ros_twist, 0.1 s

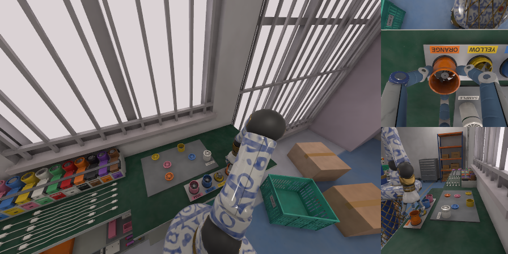R 336 -324 817, 0 0 -100, 50 86 0, 49, tips 0 -32 146, 28 16 146, -29 17 146. Base. Camera 18 115 1549, 70 -32 -63, -42 -91 0

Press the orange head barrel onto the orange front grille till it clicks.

twist: {linear: {x: 0.004, y: -0.003, z: -0.020}, angular: {x: 0.00, y: 0.00, z: 0.00}}
gripper: {position: 0.035}
thumb: {thumb_x: 0.000, thumb_y: 0.000, thumb_z: 0.000}
index: {index_x: 0.000, index_y: 0.000, index_z: 0.000}
middle: {middle_x: 0.000, middle_y: 0.000, middle_z: 0.000}
cmd_vel: {linear: {x: 0.000, y: 0.000}, angular: {z: 0.00}}
